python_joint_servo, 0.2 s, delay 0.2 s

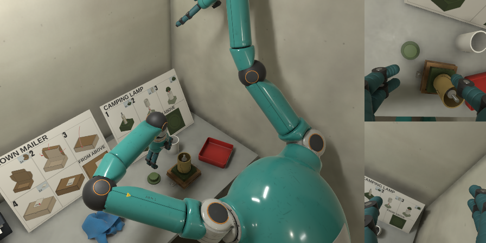R joints 158 16 43 37 -32 -106 55, 636 -134 1421, 79 15 -60, 41 -85 33, 126, tips 0 -75 146, 12 74 147, -12 74 147. L joints 128 77 -79 121 -75 80 -3, 459 144 959, 15 -14 -98, 23 -96 17, 78, tips 0 48 146, 12 -46 147, -12 -47 147. Torso joints 367. Camera -176 568 1864, 56 -47 -69, -64 -77 0
right.servo_j([2.753, 0.284, 0.751, 0.639, -0.560, -1.844, 0.959])
right.gripper.move(0.126)
right.move_thumb(0.000, -0.075, 0.146)
right.move_index(0.012, 0.074, 0.147)
right.move_middle(-0.012, 0.074, 0.147)
left.servo_j([2.241, 1.349, -1.374, 2.111, -1.306, 1.402, -0.060])
left.gripper.move(0.078)
left.move_thumb(0.000, 0.048, 0.146)
left.move_index(0.012, -0.046, 0.147)
left.move_middle(-0.012, -0.047, 0.147)
torso.move(0.367)

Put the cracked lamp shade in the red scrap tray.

right.servo_j([2.754, 0.285, 0.751, 0.637, -0.559, -1.843, 0.959])
left.servo_j([2.263, 1.316, -1.305, 2.244, -1.333, 1.358, -0.614])
left.move_thumb(0.000, 0.049, 0.145)
left.move_index(0.012, -0.047, 0.146)
